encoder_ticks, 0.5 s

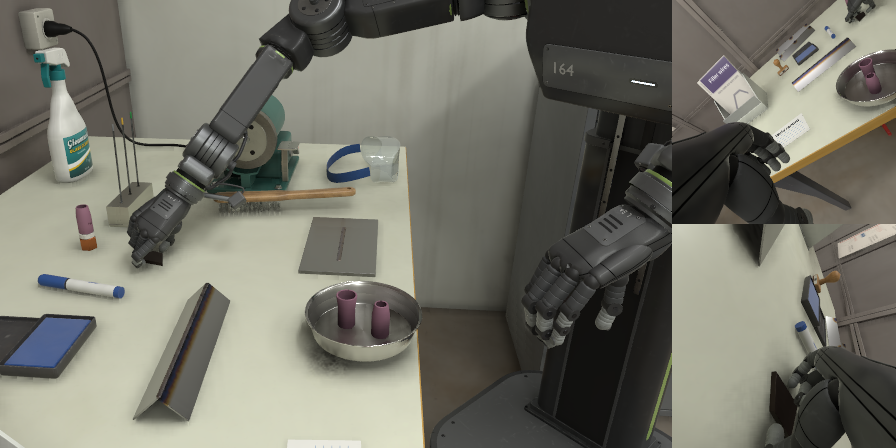R joints 76 52 -121 61 -128 9 -159, 617 -450 -1, 20 -39 -90, 90 44 1, 26, tips 12 13 90, 13 66 91, 5 37 63, -8 34 55, -18 33 50. L joints 92 64 -106 120 62 -44 35, 487 193 161, 0 0 -100, -85 53 0, 49, tips 13 -8 105, 18 -70 105, 3 -70 105, -10 -71 102, -23 -73 92. Torso joints 671. Camera 955 410 479, -59 -69 -43, -76 65 1
2915,2634,674,2745,595,2152,235,26,12,13,90,13,66,91,5,37,63,-8,34,55,-18,33,50,3089,2777,841,3412,2752,1543,2451,49,13,-8,105,18,-70,105,3,-70,105,-10,-71,102,-23,-73,92,671

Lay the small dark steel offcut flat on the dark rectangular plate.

2911,2625,666,2730,605,2143,233,17,14,19,91,14,59,91,5,37,63,-9,34,56,-18,33,50,3090,2775,842,3411,2754,1542,2451,49,13,-8,105,18,-71,105,3,-70,105,-10,-71,102,-23,-73,92,670
